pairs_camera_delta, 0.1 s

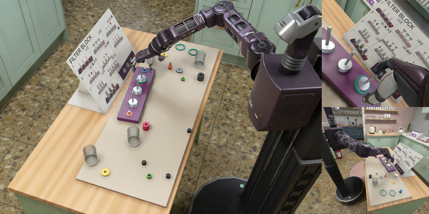R -84 -171 1614, -4 68 74, -99 -10 4, 61, tips 13 2 105, 20 76 106, 5 76 105, -8 34 54, -18 33 49. Base. Camera 1168, 4 -68 -74

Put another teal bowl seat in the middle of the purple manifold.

position x=+17 y=-21 z=+11 rotation rx=+0.0 ry=+2.4 rz=+2.0 grip=+1 thumb thumb_x=+0 thumb_y=+0 thumb_z=+0 index index_x=+0 index_y=+1 index_z=+0 middle middle_x=+0 middle_y=+1 middle_z=+0 ring ring_x=+0 ring_y=+0 ring_z=+1 little little_x=+0 little_y=+0 little_z=+0 | base forward=+0 left=+0 turn_left=+0.0
